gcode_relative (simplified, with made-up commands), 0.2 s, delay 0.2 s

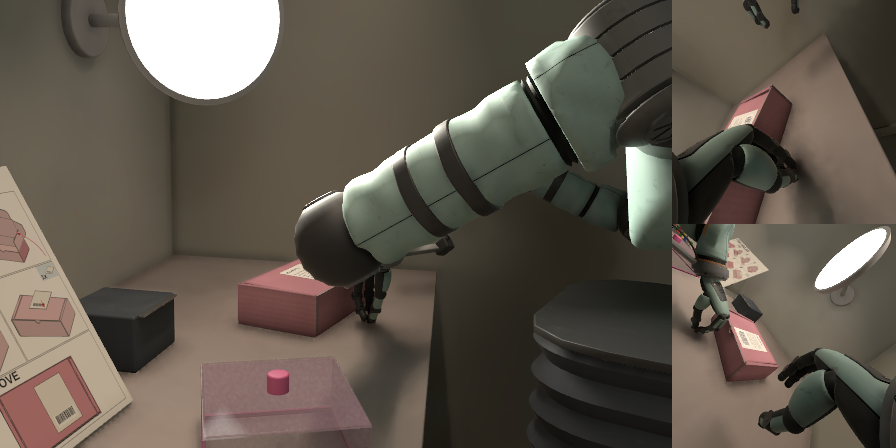R 519 -289 911, 25 24 -94, 68 65 35, 43, tips 13 12 105, 18 67 105, 4 68 105. L 477 -66 802, 0 0 -100, -85 53 0, 0, tips 13 -34 104, 18 -47 105, 3 -44 105. Base. Camera -13 806 1120, 53 -83 -17, -84 -54 3

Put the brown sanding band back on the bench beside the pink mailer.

T1 G91 G1 X0.0 Y0.0 Z0.0 A0.0 B0.0 C0.0 S43.8
T2 G91 G1 X0.4 Y0.2 Z-0.7
